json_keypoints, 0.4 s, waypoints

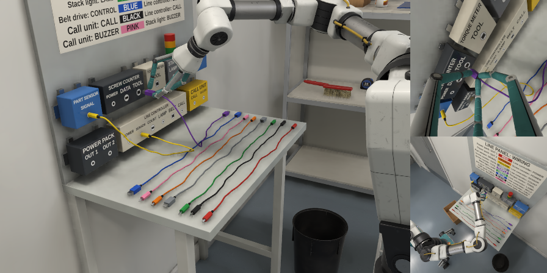R 760 -106 206, 72 7 -69, -69 -7 -72, 14, tips 0 -24 199, 7 1 197, -8 3 197. Base. Camera -56 759 584, 54 -73 -41, -81 -58 -4
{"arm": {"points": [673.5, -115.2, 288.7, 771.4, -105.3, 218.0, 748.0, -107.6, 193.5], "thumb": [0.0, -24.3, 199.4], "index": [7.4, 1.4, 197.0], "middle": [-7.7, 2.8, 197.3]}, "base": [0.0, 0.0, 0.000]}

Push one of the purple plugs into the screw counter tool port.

{"arm": {"points": [687.7, -117.3, 289.4, 777.8, -106.5, 210.3, 763.3, -106.1, 196.4], "thumb": [0.0, -24.4, 199.4], "index": [-3.4, -0.2, 192.8], "middle": [3.2, 1.8, 193.9]}}
